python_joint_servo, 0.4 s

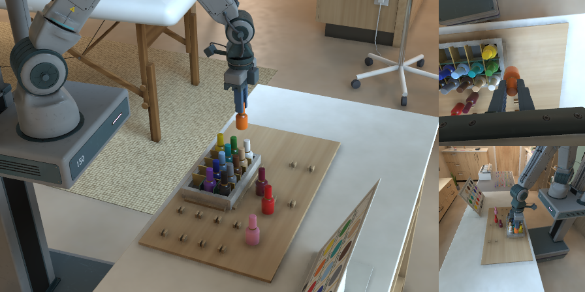R joints -44 36 -15 109 15 36 26, 471 263 169, 1 1 -100, 10 100 1, 16. Torso joints 532. Base. Camera 897 -1148 1043, -27 78 -56, 95 31 -3
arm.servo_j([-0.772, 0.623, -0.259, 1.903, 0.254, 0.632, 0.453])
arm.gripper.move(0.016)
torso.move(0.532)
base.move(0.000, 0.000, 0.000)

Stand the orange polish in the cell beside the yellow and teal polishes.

arm.servo_j([-0.717, 0.461, -0.276, 2.127, 0.227, 0.579, 0.376])
arm.gripper.move(0.000)
